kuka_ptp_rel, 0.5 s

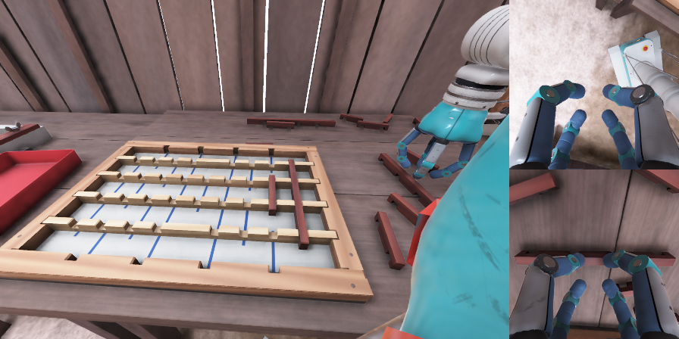R joints 22 121 -84 137 63 -28 -55, 130 -505 53, 0 0 -100, -8 100 0, 32, tips 0 -23 124, 23 0 123, 0 23 124, -22 0 123. L joints 81 79 -73 120 -80 85 -7, 389 303 226, -1 0 -100, 41 -91 0, 31, tips 0 22 123, 22 0 123, 0 -22 123, -22 0 123. Torso joints 492. Base. Head -43 38. Camera 139 -59 278, 58 -54 -61, -68 -73 0

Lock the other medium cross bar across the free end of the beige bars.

R: PTP_REL {A1 -0.55, A2 -3.59, A3 -1.36, A4 -1.77, A5 -5.46, A6 0.09, A7 5.36}
R: GRIP(32.3)
L: GRIP(31.3)
